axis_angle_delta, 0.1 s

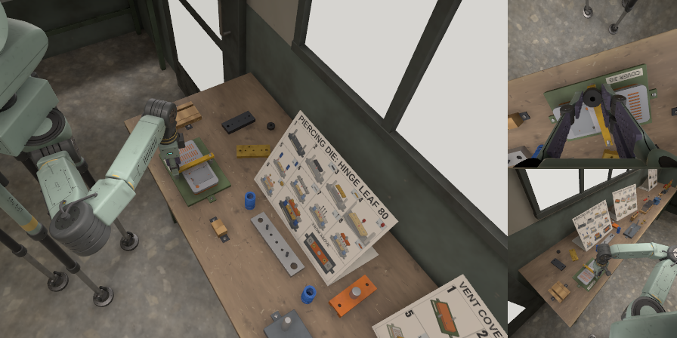R 515 120 900, 0 0 -100, -47 88 0, 30. Base. Camera 906 -502 1892, -12 56 -82, 97 24 3

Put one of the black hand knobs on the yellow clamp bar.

position: 0.1 0.1 -0.2; rotation: -0.01 -0.01 -1.00 30.0; gripper: 2.1
base: 0.0 0.0 0.0
